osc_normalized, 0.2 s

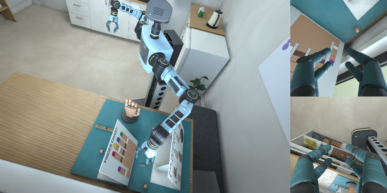R 282 -441 291, 17 13 -98, -98 15 -16, 31, tips 19 -24 131, 19 24 131, -19 23 131, -19 -24 131. L 305 713 207, 33 20 -92, -25 96 12, 32, tips 19 24 131, 19 -24 131, -19 -24 131, -19 24 131. Base. Camera 475 885 1051, -29 -54 -79, -95 28 15

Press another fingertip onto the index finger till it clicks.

[0.000, 0.000, 0.000, 0.000, 0.000, 0.000, 0.43, 0.000, 0.000, 0.000, 0.000, 0.000, 0.000, 0.000, 0.000, 0.000, 0.000, 0.000, 0.000, -0.002, 0.281, -0.232, 0.055, -0.079, 0.375, 0.42, 0.000, 0.000, 0.000, 0.000, 0.000, 0.000, 0.000, 0.000, 0.000, 0.000, 0.000, 0.000, 0.000, 0.000, 0.000]
